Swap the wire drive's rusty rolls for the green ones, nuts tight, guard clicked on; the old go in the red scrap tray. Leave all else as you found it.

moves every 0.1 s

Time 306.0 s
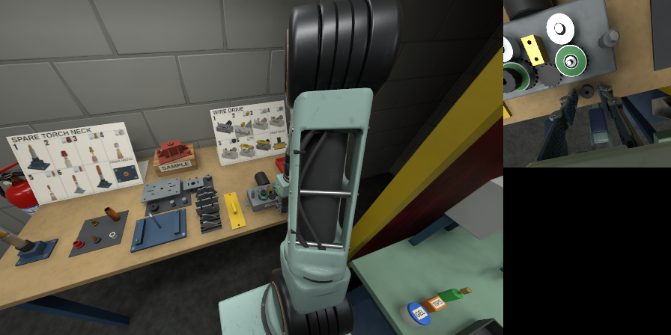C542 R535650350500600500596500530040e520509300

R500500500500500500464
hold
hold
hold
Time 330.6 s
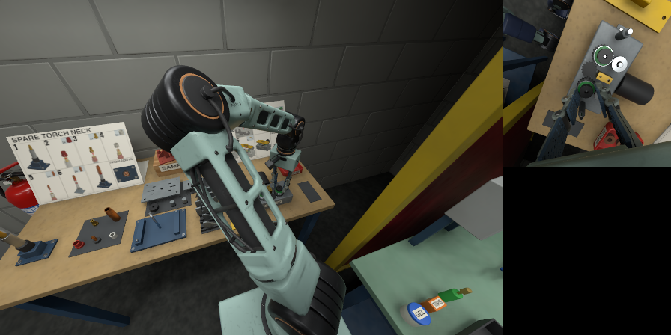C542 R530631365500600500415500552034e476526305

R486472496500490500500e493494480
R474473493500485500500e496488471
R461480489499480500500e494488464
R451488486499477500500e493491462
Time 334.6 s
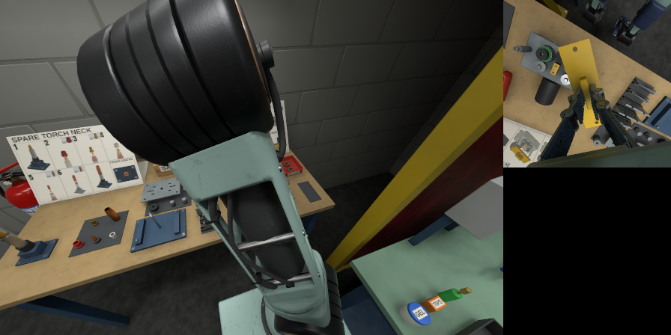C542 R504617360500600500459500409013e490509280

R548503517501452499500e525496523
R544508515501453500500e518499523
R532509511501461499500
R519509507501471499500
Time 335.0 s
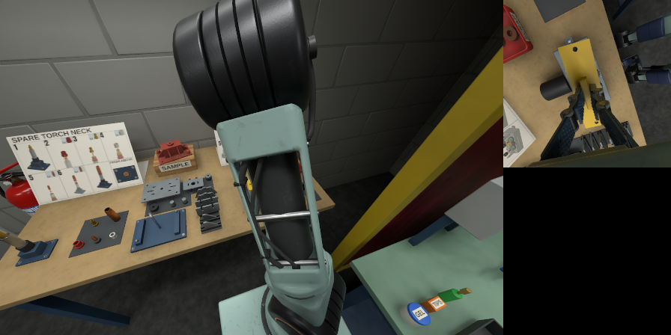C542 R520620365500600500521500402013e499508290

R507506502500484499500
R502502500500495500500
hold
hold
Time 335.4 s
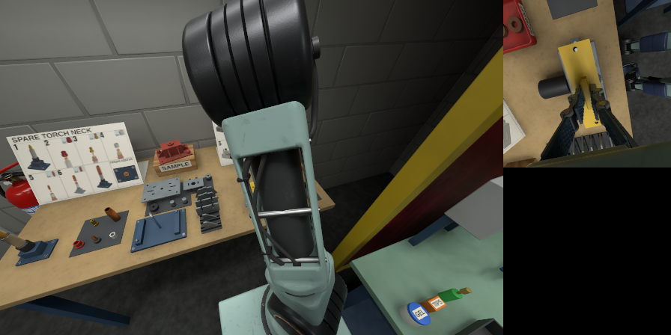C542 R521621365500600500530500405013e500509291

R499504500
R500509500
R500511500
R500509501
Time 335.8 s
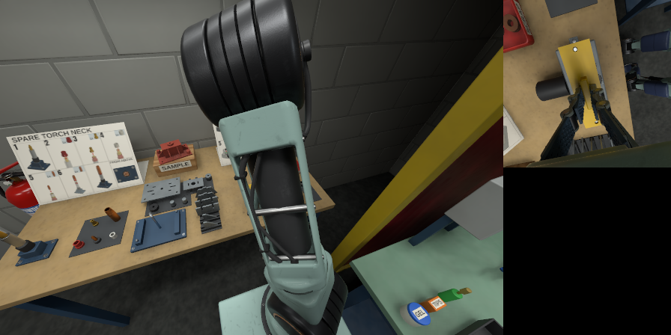C542 R521625365500600500530500404013e499509293

R500509500
R500509500
R500510500
R500513500
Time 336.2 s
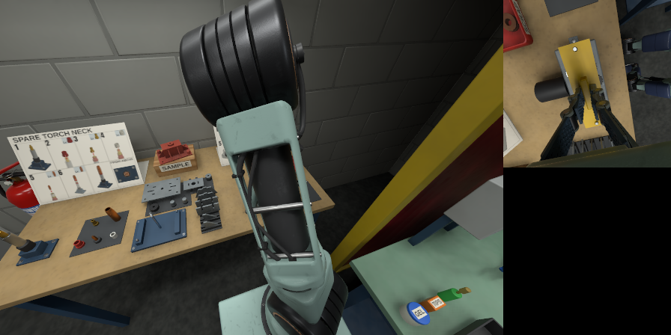C542 R521626366500600500530500404013e498510295

R500513500
hold
hold
R500509500
R500506500
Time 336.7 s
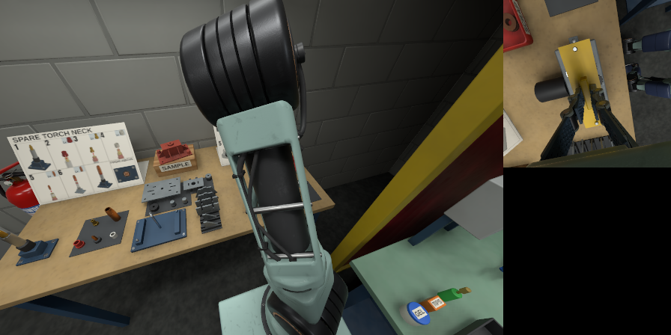C542 R521626366500600500530500405013e498510295

R500502500
R500498500
hold
hold
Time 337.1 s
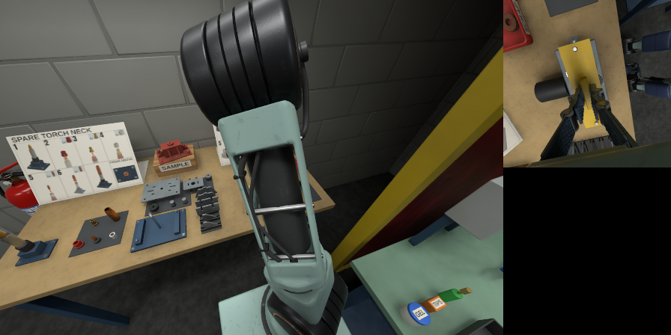C542 R521626365500600500530500405013e498510294

R501498500500500500540
R500498500500500500540
R500498500500500500540
R500500500500500500540
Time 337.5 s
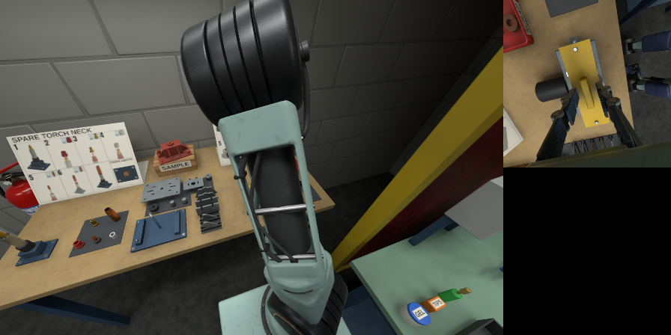C542 R521626365500600500530500404037e499510294

R500501500500500500533
hold
hold
hold
R500498500
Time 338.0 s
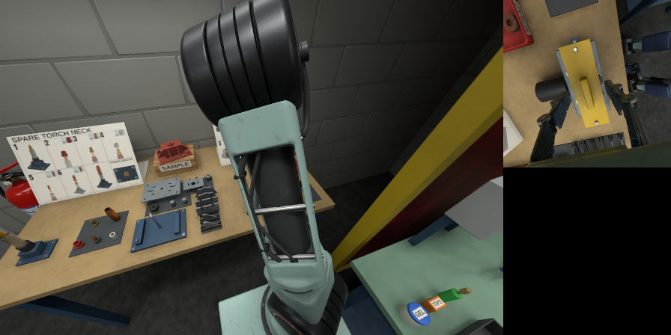C542 R521626365500600500530500404070e499510294

R500489500
R500478499
R501467498
R501459497
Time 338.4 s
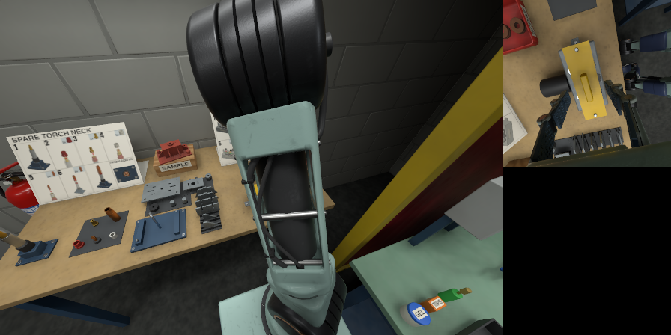C542 R521619365500600501530501405070e502507288

R502456492
R503458488
R504466487
R504477489
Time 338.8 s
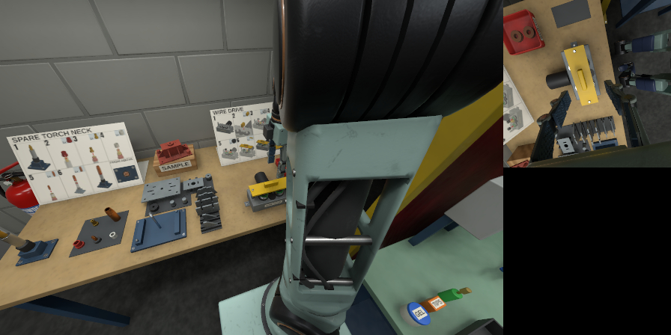C542 R522600361500600501530501405070e516502277

R502489494
R500497498
hold
hold
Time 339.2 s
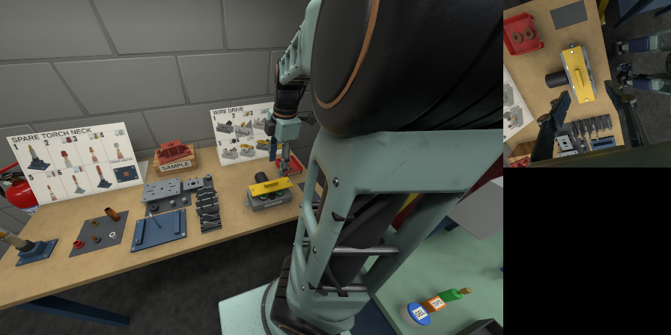C542 R523597359500600501530501405070e520502275

hold
hold
hold
hold
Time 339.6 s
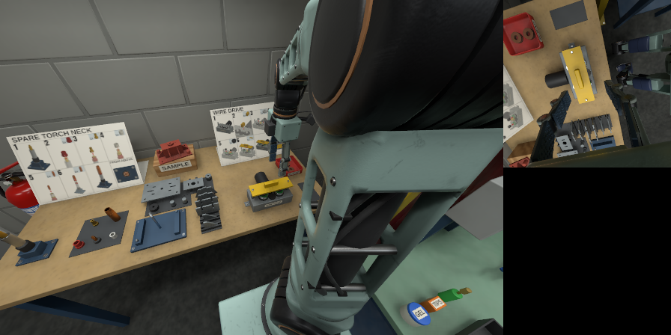C542 R523597359500600500530500405070e520502275

hold
hold
hold
hold
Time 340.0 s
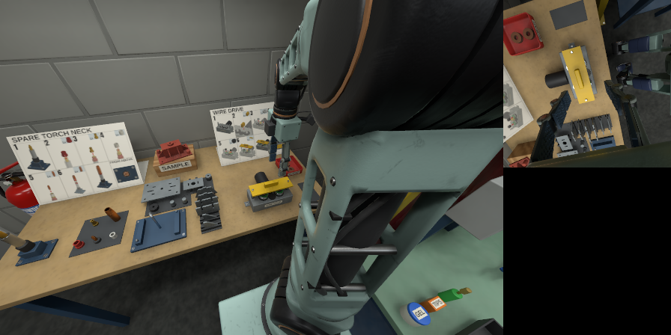C542 R523597359500600500530500405070e520502275

done
